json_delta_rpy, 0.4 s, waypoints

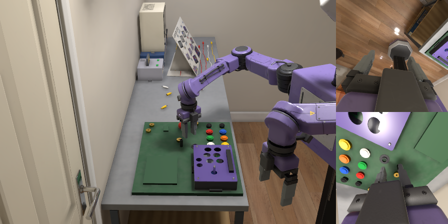R 431 -404 93, -1 0 -100, 97 25 -1, 35. L 439 242 307, 0 0 -100, 0 -100 0, 94. Base. Camera 939 897 982, -27 -83 -49, -95 32 -2

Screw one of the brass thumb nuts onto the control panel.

{"right": {"position": {"x": 69.4, "y": -156.2, "z": -17.4}, "rotation": {"roll": -0.4, "pitch": -0.5, "yaw": 23.9}}, "left": {"position": {"x": 0.2, "y": 0.0, "z": -0.1}}, "base": {"forward": -0.2, "left": 0.0, "turn_left": 0.0}}
